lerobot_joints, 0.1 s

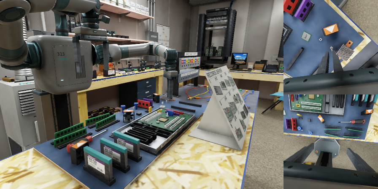R joints 109 19 -72 127 -61 97 -67, 360 -31 255, 0 0 -100, 0 -100 0, 128. L joints 118 76 -122 120 92 -82 92, 471 456 51, 2 1 -100, -78 63 -1, 14. Torso joints 635. Camera 993 -475 325, -61 75 -24, 78 63 0
{"right_j1.pos": 109.1, "right_j2.pos": 18.6, "right_j3.pos": -72.2, "right_j4.pos": 126.6, "right_j5.pos": -61.0, "right_j6.pos": 97.4, "right_j7.pos": -67.3, "right_grip.pos": 100, "left_j1.pos": 117.7, "left_j2.pos": 76.5, "left_j3.pos": -122.5, "left_j4.pos": 119.6, "left_j5.pos": 91.6, "left_j6.pos": -81.5, "left_j7.pos": 92.4, "left_grip.pos": 11, "t1.pos": 634.9}

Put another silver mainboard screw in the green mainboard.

{"right_j1.pos": 109.2, "right_j2.pos": 18.4, "right_j3.pos": -72.2, "right_j4.pos": 126.1, "right_j5.pos": -60.9, "right_j6.pos": 97.5, "right_j7.pos": -67.5, "right_grip.pos": 100, "left_j1.pos": 116.3, "left_j2.pos": 76.9, "left_j3.pos": -123.3, "left_j4.pos": 119.1, "left_j5.pos": 91.3, "left_j6.pos": -80.1, "left_j7.pos": 91.7, "left_grip.pos": 12, "t1.pos": 633.6}
